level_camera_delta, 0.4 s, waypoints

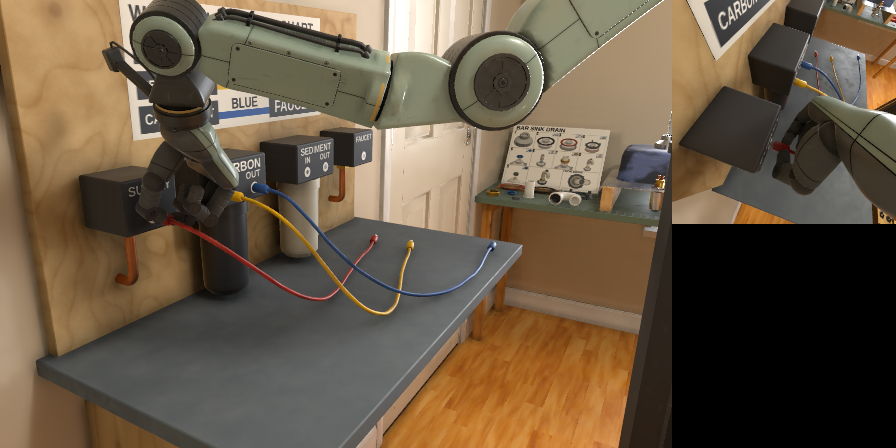R -227 211 694, -46 88 -7, 53 34 78, 0, tips 22 41 128, 25 68 130, 8 52 81, -13 49 73. Base. Camera 1251, 0 29 96, 100 0 0

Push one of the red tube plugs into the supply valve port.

R497500501500500500499t502517491i504483490m500501496r500502496 B500500500
